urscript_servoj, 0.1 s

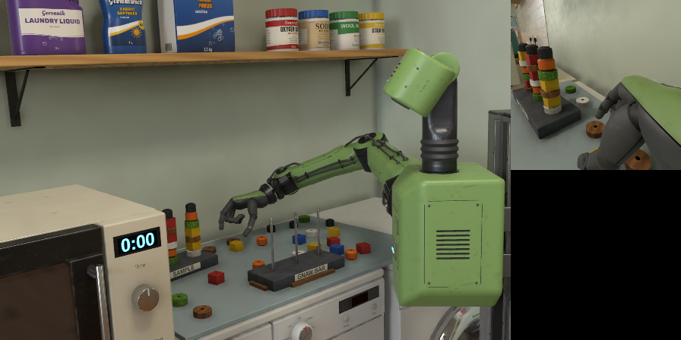R joints -25 100 73 42 129, 520 -495 77, 26 58 -77, 96 -8 27, 37, tips 15 11 124, 15 82 125, 6 44 74, -10 40 66. Torso joints 548. Base. Camera 254 1042 508, 12 -98 -17, -99 -12 -5
servoj([-0.4375, 1.7526, 1.2803, 0.7278, 2.2437])
rq_move(157)
set_thumb([0.015, 0.011, 0.124])
set_index([0.015, 0.082, 0.125])
set_middle([0.006, 0.044, 0.074])
set_ring([-0.010, 0.040, 0.066])
set_torso([0.548])
set_base([0.000, 0.000, 0.0000])

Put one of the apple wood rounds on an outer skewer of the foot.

servoj([-0.4912, 1.8077, 1.2381, 0.7171, 2.3084])
rq_move(158)
set_middle([0.006, 0.043, 0.074])
